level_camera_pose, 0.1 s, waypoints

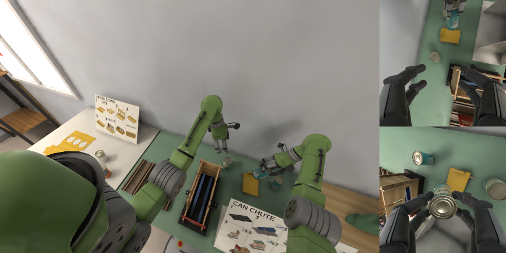R 398 679 329, -42 91 2, 91 42 -7, 34, tips 19 -24 146, 18 25 146, -18 27 146, -18 -26 146. L 169 565 410, 34 94 -4, -22 3 -98, 67, tips 18 42 147, 18 -42 146, -18 -42 146, -18 42 147. Base. Camera 877, 0 73 69, 100 0 0
R600670332458591502591542493034t500500500i500500500m500500500r500500500 L542641353534594496478503402067t500500500i500500500m500500500r500500500 B500500500

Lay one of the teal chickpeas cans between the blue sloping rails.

R596669332459591502591541493019t499519493i501474490m501473490r501526490 L544643350533594495478503403068r500499500
